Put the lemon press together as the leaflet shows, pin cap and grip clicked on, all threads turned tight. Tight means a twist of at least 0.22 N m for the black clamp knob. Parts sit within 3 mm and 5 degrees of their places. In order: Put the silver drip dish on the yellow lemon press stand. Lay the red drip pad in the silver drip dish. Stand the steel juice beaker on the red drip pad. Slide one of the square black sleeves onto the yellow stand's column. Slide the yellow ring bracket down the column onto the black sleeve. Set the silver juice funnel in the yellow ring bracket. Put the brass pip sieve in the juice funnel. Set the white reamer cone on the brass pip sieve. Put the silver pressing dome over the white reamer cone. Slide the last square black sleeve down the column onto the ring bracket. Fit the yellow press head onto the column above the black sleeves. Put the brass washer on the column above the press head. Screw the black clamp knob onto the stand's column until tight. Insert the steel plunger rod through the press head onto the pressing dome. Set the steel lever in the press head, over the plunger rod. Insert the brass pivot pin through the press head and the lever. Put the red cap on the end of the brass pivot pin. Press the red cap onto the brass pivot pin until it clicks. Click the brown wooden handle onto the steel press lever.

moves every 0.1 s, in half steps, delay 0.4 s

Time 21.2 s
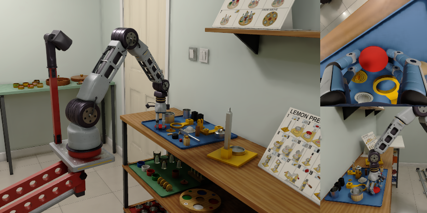C515 R504652699500600500502500600057t519463647i518536647m482536646r482463647e457521653

R546458459502498501500
R568464435502498501500
R586474419504498499500
R594480411504498499500
R597482408504498499500
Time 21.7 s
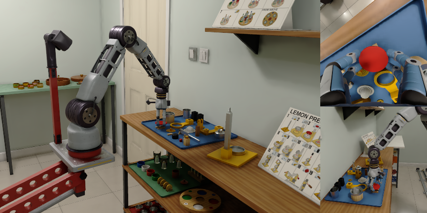C515 R506645698501600501501499600057t519463647i518536646m482537646r482463647e455518650

R597486408503498497500
R597486406
R597488408503498497500
R599490405
R597496406501498498500
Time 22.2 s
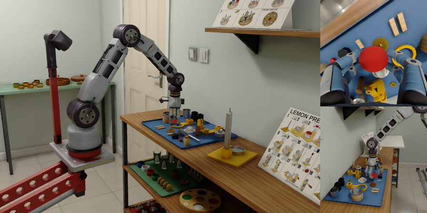C515 R526638678500600504500496600057t519463647i518536646m482537646r482463647e462517638

R596502404498498499500
R594506404496496501500
R594510404496496501500
R594512404496496501500
R594514404496496501500
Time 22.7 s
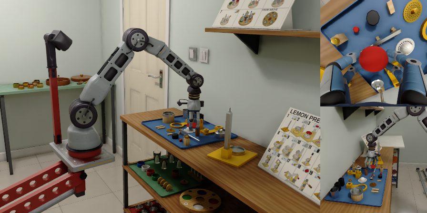C515 R550636654502600507498493600057t519463647i518536646m482537646r482463647e473522627

R594514402494494502500
R592514405496494499500
R589514408496494499500
R578512420498496499500
R562510435498496499500
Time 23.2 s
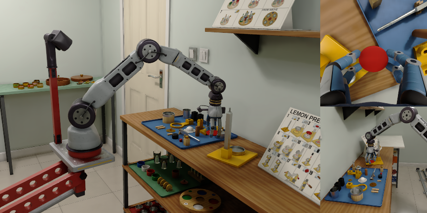C515 R574638630500600504494496600057t519463647i518536646m482537646r482463647e489534617

R540504459
R519502482
hold
R500500500498500499500
hold
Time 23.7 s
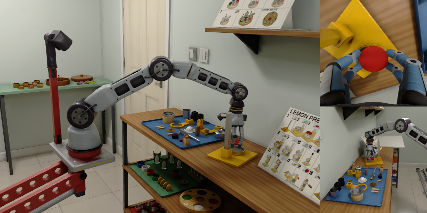C515 R594641608499600501490499599057t519463647i518536646m482537646r482463647e503553608

hold
R500506500
R502510499
R502516499
R500518500
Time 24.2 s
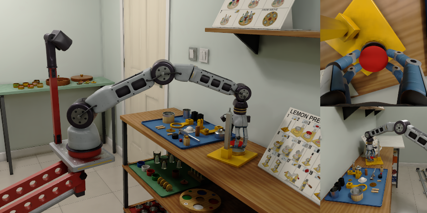C515 R596641606500600500490500599057t519463647i518536646m482537646r482463647e504555607

R498518501
R500514500
hold
hold
hold
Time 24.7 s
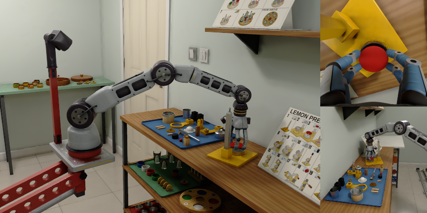C515 R596644606500600500490500599057t519463647i518536646m482537646r482463647e505557607

hold
Rt500505499i500493499m500493499r500508499
Rt500502500i500497500m500497500r500503500
Rt500499500i500501500m500501500r500499500
hold
Rt500499500i500501500m500501500r500499500
Rt500499500m500501500r500499500
R500496500t500497500i500503500m500503500r500497500
R500490500t500494500i500506500m500506500r500494500
R500482500m500505500r500495500
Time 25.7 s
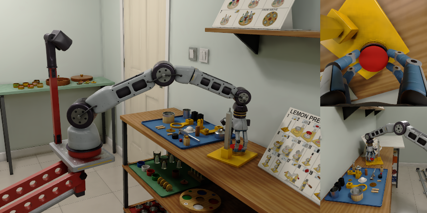C515 R596646606500600500490500599060t519462647i518538647m482538647r482462647e505557607

R500480500
R500484500
hold
hold
hold
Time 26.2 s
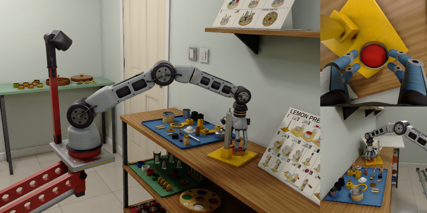C515 R596644606500600500490500599070t519457647i518543647m482543647r482457647e505556607

R490494530500502500500t500503500i500497500m500497500r500503500
R482488564499504498500t500505500i500495500m500495500r500505500
R470480599497506497500i500495500m500495500
R464478615497508497500i500496500m500496500r500504500
R460474629496508495500t500510499i500485498m500485498r500515498
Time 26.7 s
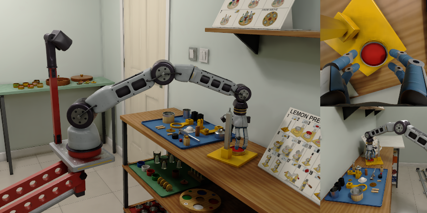C515 R596642606500600500490500599072t519456647i518544647m482544647r482456647e504556607

R459476632496508495500t500502500i500498500m500498500r500502500
R457478634498508494500i500502500m500503500r500498500
R457482634498508494500
R457484634498508492500m500503500
R457486634496506493500i500502500
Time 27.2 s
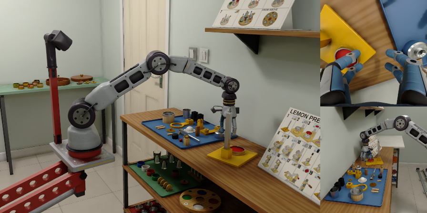C515 R588637633503600497495503600051t519465646i518532646m482532646r482467646e498546619

R457490634496506493500
R457492634498506492500
R457494634499506490500
R457494634499506490500
R455496635499508490500
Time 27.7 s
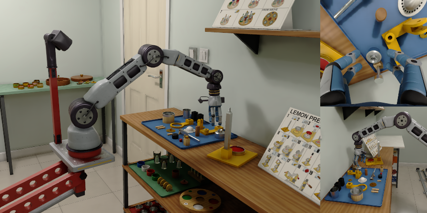C515 R578633666509599494502506600059t519463647i518538646m482538646r482463646e489540636

R455500633501508491500
R452504632503508491500
R452506632505508490500
R448508633505508490500
R447508629505506490500
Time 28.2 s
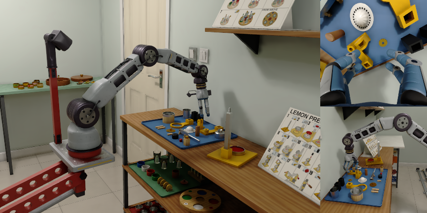C515 R568631700517598492509507599060t519462647i518538646m482538646r482463646e482542653

R446510625505506490500
R448510616505506490500
R456514597504504493500
R467514571503504495500
R482512537499502498500
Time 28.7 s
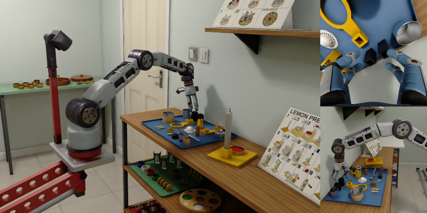C515 R557632730524597494515503599060t519462647i518538646m482538646r482463646e476550670

hold
R501498502
R500498500
hold
R500514500t500504500i500497500m500497500r500503500
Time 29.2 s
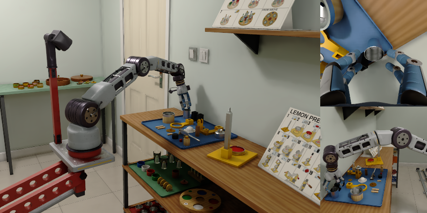C515 R547636751529596494519500598060t519462647i518538646m482538646r482463646e471560682

R501542502t500505500i500495500m500495500r500505500
R500554500t500505500
R500540500t500505500i500495500m500495500r500505500
R500518500t500505500i500495500m500495500r500505500
R500508500t500505500i500495500m500495500r500505500
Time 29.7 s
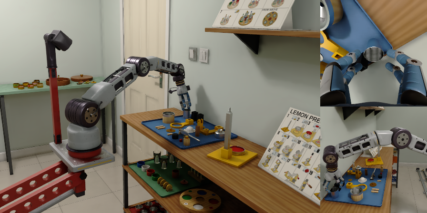C515 R547637752529596494519500598057t519464647i518537646m482537646r482464646e471560683

Rt500505500i500495500m500495500r500505500
Rt500505500i500495500m500495500r500505500
Rt500505500i500495500m500499500r500505500
Rt500501500i500499500r500501500
Rt500504499i500495499m500493499r500505499
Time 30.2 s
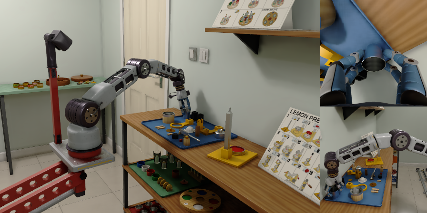C515 R547644752529596494519500598041t519472647i518530646m482529646r482471646e471563684

Rt500508497i500489497m500487497r500510497
Rt500510497i500485496m500484496r500514496
Ri500487496m500486496
R500494500
R500488500t499509497
R500476500
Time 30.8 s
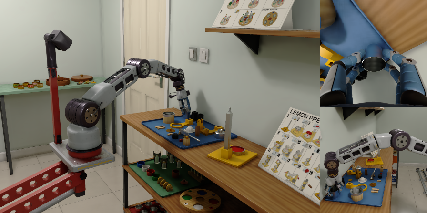C515 R547644752529596494519500598035t519476647i518526646m482527647r482474646e471563684

R499468496
R496458480499504502500
R495454457498508507500
R499452427497510511500
R506458402495510512500
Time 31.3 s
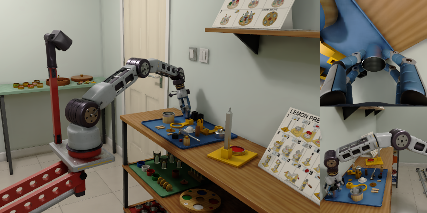C515 R547641752529596494519500598034t519476647i518526646m482527646r482474646e471562683

R521466385492510509500
R534472379490508503500
R544476378491506499500
R547476379493504496500
R549478379492504494500
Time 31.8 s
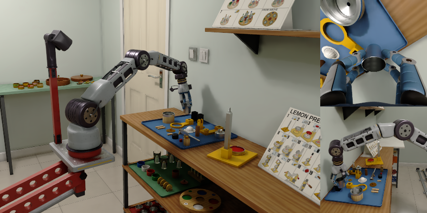C515 R547630735522597490526504597034t519476647i518526646m482527646r482474646e471550675

R548478377494504494500
R548482377494504494500
R548488377496504495500
R548498377
R548504377500504500500
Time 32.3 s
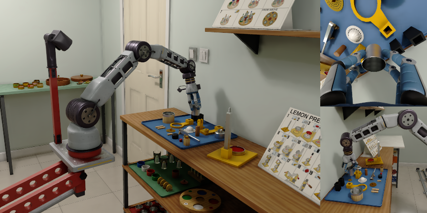C515 R558625705524596483530509595034t519476647i518526646m482527646r482474646e473537660

R548512377502504501500
R548516377504504501500
R548518375504502501500
R548520377504502499500
R548518377506504498500
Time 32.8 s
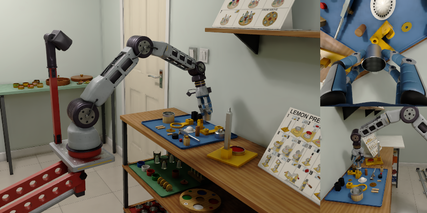C515 R570624673525595481533510594034t519476647i518526646m482527646r482474646e476530645

R548518377506504498500
R550518376506504498500
R548520377505504496500
R547518379505506496500
R543516387505506496500
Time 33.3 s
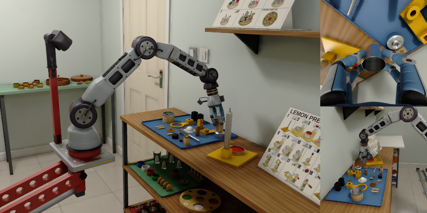C515 R581628645525596484535506593034t519476647i518526646m482527646r482474646e482530630

R537512409505504496500
R527510431503502495500
R514504462
hold
hold
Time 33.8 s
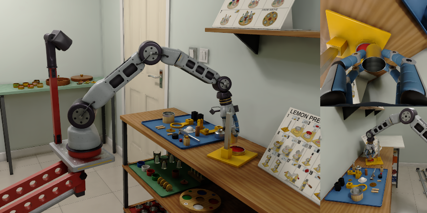C515 R593633612526596489540500592034t519476647i518526646m482527646r482474646e489534615

hold
R501504502501500502500
R501510502499500502500
R500522500
R498528501
R500526500
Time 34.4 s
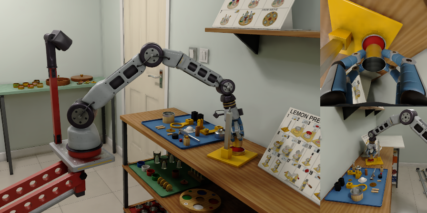C515 R596634606528595489540499592034t519476647i518526646m482527646r482474646e491536610

R500516500
R500508500
hold
hold
hold
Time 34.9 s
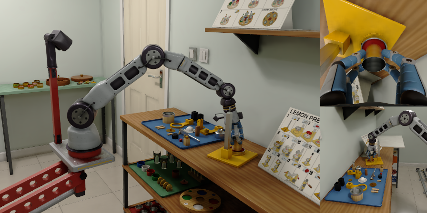C515 R596639606527596489540500592034t519476647i518526646m482527646r482474646e493538610

Rt500505499i500494499m500493499r500507499
R500500500500502500500t500501500i500499500m500499500r500501500
Rt500499500i500501500m500501500r500499500
hold
Rt500499500i500501500m500501500r500499500
Rt500499500r500499500
R498496501t500495500i500505500m500505500r500495500
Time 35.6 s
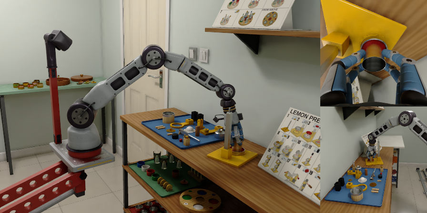C515 R596639606527596488541500591036t519475647i518527647m482528647r482473647e493539610

R496488501t500493500i500507500m500507500r500493500
R490470503i500505500m500505500r500495500
R487456506m500501500r500498500
R491464505
R497486503501498502500
R500498500
hold
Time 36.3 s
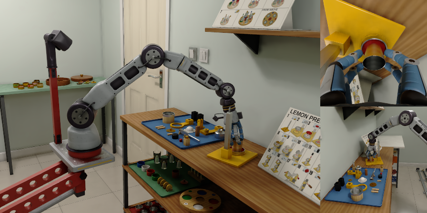C515 R595637606527596488541500591050t519467647i518533646m482535647r482467647e492537611

hold
hold
R490498528498496501500t500502500i500498500m500498500r500502500
R481494560497492503500t500505500i500495500m500495500r500505500
R471494597497484505500t500505500m500495500r500505500
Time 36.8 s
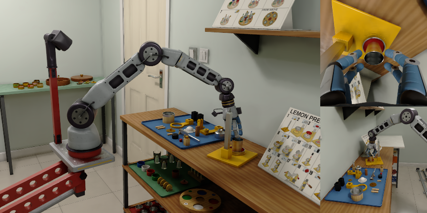C515 R594632607527596489540500592051t519467647i518534646m482534647r482467647e490535611

R470496614499478504500t500504500i500495500m500495500r500505500
R468500629501474502500t500507498i500491498m500491498r500509498
R471500632501472502500t500501500i500499500m500498500r500501500
R472502634501472502500i500501500r500499500
R472502634502472501500
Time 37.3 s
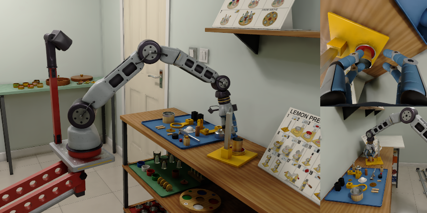C515 R590632620525596489533502594042t519471647i518529647m482530647r482471647e488533616

R470502635502472499500m500501500
R469502633502472499500
R469500633502472499500
R469500633504472499500
R469500633503472497500
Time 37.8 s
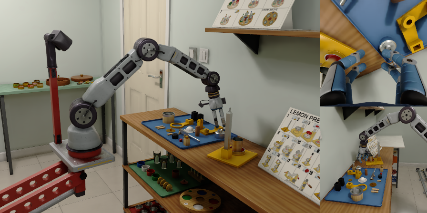C515 R583632654526596496510502599038t519473647i518527646m482527647r482473646e484532629

R469502633503472497500
R469502633503474497500
R469502631503474495500
R467502631503474495500
R467500631503472495500
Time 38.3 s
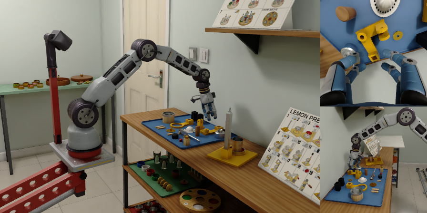C515 R576632684528596503488501599038t519473647i518527646m482527647r482473646e481534643

R468504629503474495500
R470506620503476495500
R476508599503480495500
R480508573503484497500
R489506539
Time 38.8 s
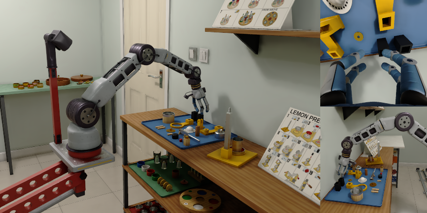C515 R568632721529595511463500593038t519473647i518527646m482527647r482473646e478541658

R496504514
hold
hold
hold
hold
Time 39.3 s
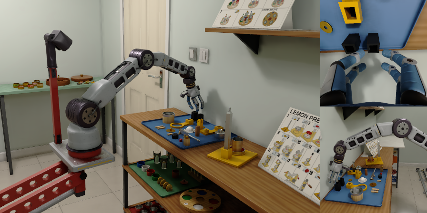C515 R563634740530594517452500588038t519473647i518527646m482527647r482473646e477549668

hold
R502500499
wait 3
R500514500
R498526499
R498532499498500501500
R500520500
R501512502
hold
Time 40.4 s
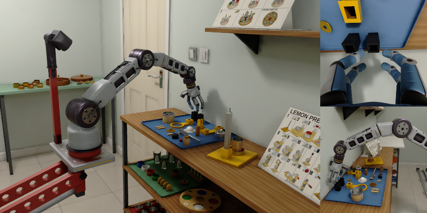C515 R563634740530594517452500588038t519473647i518527646m482527647r482473646e477549668

R500500500
hold
hold
Rt500504500i500497500m500496500r500503500
Rt500505500i500496500m500495500r500504500
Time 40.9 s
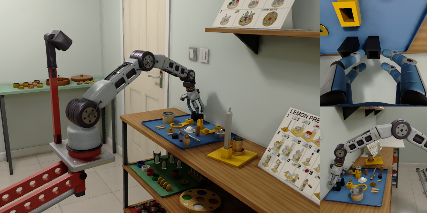C515 R563639740530594516452500588038t519473647i518527646m482527647r482473646e478551669

Rt500505500m500495500r500504500
Rt500505500i500496500m500495500r500504500
Rt500505500i500496500m500495500r500504500
Rt500501500i500501500m500495500r500504500
Rm500495500r500504500
Rm500495500r500504500
Rm500495500r500504500
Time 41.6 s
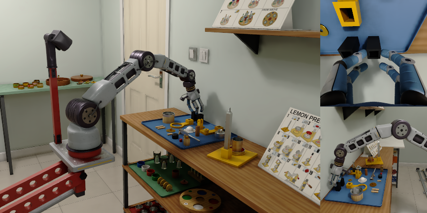C515 R563639740530594516452500588029t519479647i518524646m482521647r482478646e478551669

Rm500495500r500504500
Rm500495500r500504500
Rm500495500r500504500
Rm500495500r500504500
Rm500495499r500504500
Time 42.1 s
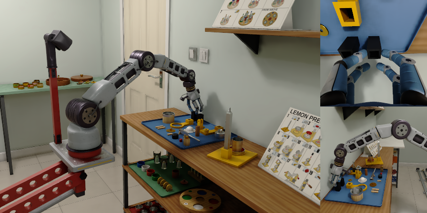C515 R563639740530594516452500588030t519479647i518525646m482513647r482484646e478551669

Rr500504500
Rm500497500r500504500
Rr500504500
Rr500505500
Rt500504498i500497499m500497498r500503498
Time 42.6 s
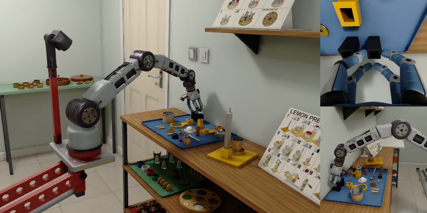C515 R563639740530594516452500588030t519479647i518525646m482507647r482489646e478551669

Rt500507498i500492498m500491496r500508496
Ri500491498
Rm500492496
hold
Rt500506498
hold
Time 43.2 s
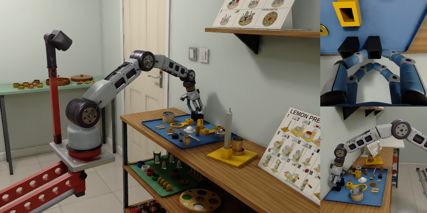C515 R563639740530594516452500588027t519481646i518524646m482505646r482492646e478551669

hold
R500496500
R497494503
R484494515
R469498530
R462498539
R463500536
R476504524
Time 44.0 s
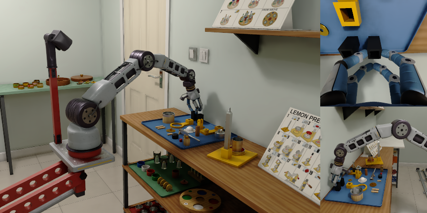C515 R563638740530594516452500588027t519481646i518524646m482504646r482492646e477550669

R490506509
hold
R500502500
hold
hold
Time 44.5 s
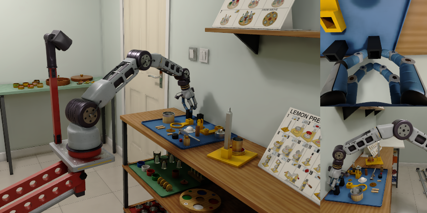C515 R555639748530594516452500588027t519481646i518524646m482504646r482492646e473550673

hold
Rt500503499i500496499m500496498r500504498
Rt500500499i500499500m500499500r500501500
Rt500499500i500501500m500501500r500499500
hold
Rt500499500i500501500m500501500r500499500
R500496500t500499500i500501500m500501500r500499500
R500480500t500495500i500505500m500505500r500495500
R500466500t500492500i500509500m500512500r500488500
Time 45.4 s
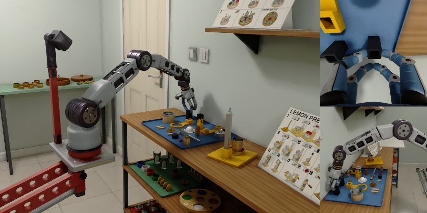C515 R555639748530594516452500588030t519479647i518525646m482506646r482491647e474550673

R500470500t500490500i500511500m500518500r500482500
Rt500490500i500512500m500522500r500481500
Ri500508500
Rt500498500i500503500
Rt500501500i500499500
R499500498504506505500t500499500i500501500m500504500r500496500
